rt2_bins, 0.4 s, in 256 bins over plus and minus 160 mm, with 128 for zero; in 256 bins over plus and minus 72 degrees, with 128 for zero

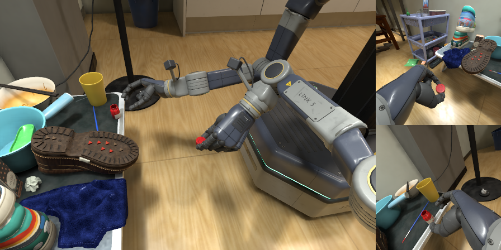R 676 -126 311, 84 30 -46, 34 -94 0, 45, tips 15 17 124, 24 77 125, 6 77 125, -10 40 66, -22 39 60. L 483 111 351, 50 -31 -81, -54 -84 -1, 10, tips 15 -30 124, 16 -65 125, 6 -45 63, -10 -43 56, -22 -42 51. Camera 603 472 794, -15 -68 -71, -98 18 3

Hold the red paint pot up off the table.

0 132 129 126 128 128 127 134 128 128 128 128 128 128 128 128 128 128 128 128 128 128 128 108 79 167 129 127 99 255 128 128 128 128 128 128 128 128 128 128 128 128 128 128 128
